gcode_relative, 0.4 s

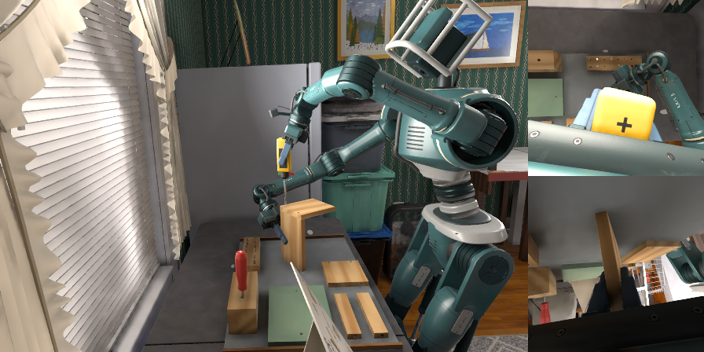R 484 -93 835, -41 70 -59, -86 -51 0, 15. L 490 -99 1111, 38 -10 -92, -26 -97 0, 42. Base. Camera 555 1122 1351, 0 -97 -23, -100 1 -4

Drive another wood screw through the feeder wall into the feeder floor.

T1 G91 G1 X0.0 Y0.0 Z0.0 A0.0 B0.0 C0.0 S0.0
T2 G91 G1 X0.4 Y-0.6 Z-1.7 A0.0 B0.0 C0.0 S32.1
